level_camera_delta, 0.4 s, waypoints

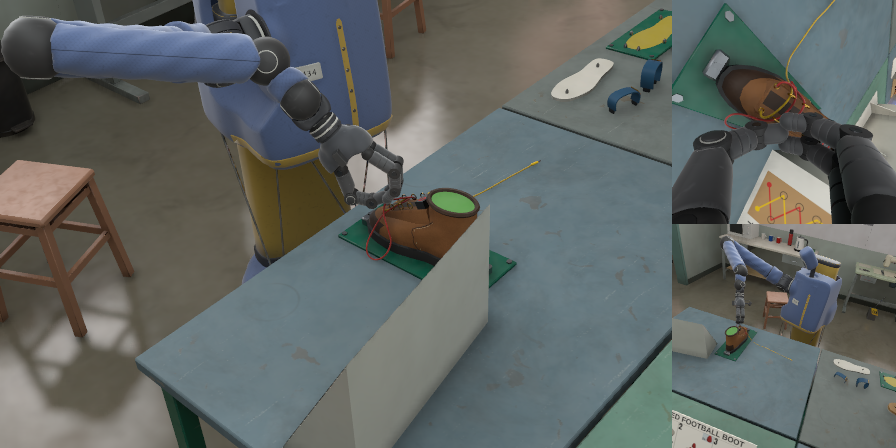R 16 997 1426, 58 79 -18, 79 -60 -9, 0, tips 0 -7 158, 15 4 159, -15 4 160. Base. Camera 1911, -5 59 80, 100 9 0

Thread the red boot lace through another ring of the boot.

R490500494500501500500t500506496i500495497m500495497 B500500500
